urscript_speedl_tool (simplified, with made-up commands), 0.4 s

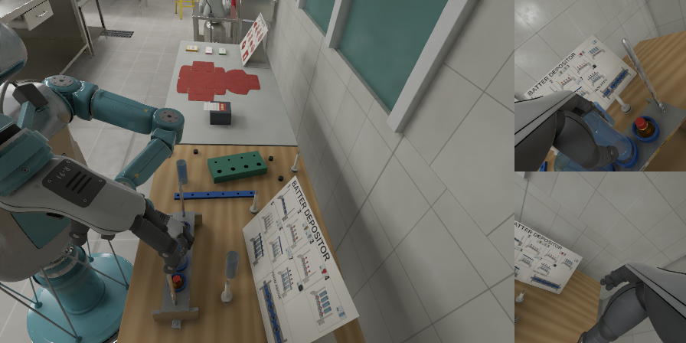R -127 314 179, 0 100 0, 99 0 -16, 96, tips 15 -12 123, 21 106 124, 4 106 125. L -152 708 405, 14 99 -9, -99 14 6, 33, tips 16 -21 124, 24 -69 126, 6 -70 125. Base. Camera 856, 8 69 72, 99 -11 0

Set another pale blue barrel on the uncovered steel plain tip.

right: speedl(in_tool([0.000, 0.000, 0.000, 0.00, 0.00, 0.00]), a=5)
right: rq_move(0)
right: set_thumb([0.000, 0.000, 0.000])
right: set_index([0.000, 0.000, 0.000])
right: set_middle([0.000, 0.000, 0.000])
left: speedl(in_tool([-0.002, 0.005, 0.013, -0.07, 0.01, -0.01]), a=5)
left: rq_move(206)
left: set_thumb([0.000, 0.000, 0.000])
left: set_index([0.000, 0.000, 0.000])
left: set_middle([0.000, 0.000, 0.000])
set_base([0.000, 0.000, 0.000])
